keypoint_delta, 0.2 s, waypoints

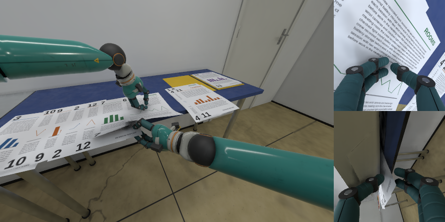R -103 289 285, -81 27 52, 23 96 -13, 18, tips 0 -18 146, 12 17 147, -12 17 147. L -103 269 440, 23 90 36, 47 -43 77, 2, tips 0 11 145, 12 -9 146, -12 -9 147. Base. Head 0 35. Camera 1038, 0 57 82, 100 0 0

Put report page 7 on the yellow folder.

R500500500501504499499495501t500504500i500496500m500496500 L500501500502497504498501497t500500500i500497501m500498501
